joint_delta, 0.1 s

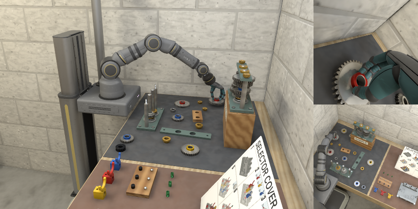R joints -22 54 -6 71 5 19 1, 638 203 865, 0 0 -100, 97 26 0, 26, tips 13 20 104, 22 58 105, 5 58 105. Torso joints 555. Base. Camera 585 -1289 1478, -19 89 -41, 98 20 0

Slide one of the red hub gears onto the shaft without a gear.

R644370654633503501320485t504534485i496481493m499482492
